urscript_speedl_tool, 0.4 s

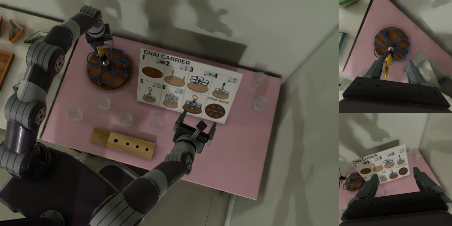R 91 1083 249, 32 64 70, 91 0 -42, 94. L -280 1277 620, 1 100 1, 99 -1 16, 61. Base. Camera 1510, 0 97 25, 100 0 0

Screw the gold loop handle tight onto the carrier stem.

speedl(in_tool([0.001, -0.001, 0.001, 0.00, 0.00, 0.00]), a=5) # right
rq_move(0) # right
speedl(in_tool([0.025, 0.020, -0.017, 0.00, 0.00, -0.15]), a=5) # left
rq_move(88) # left
set_base([0.000, 0.000, 0.000])
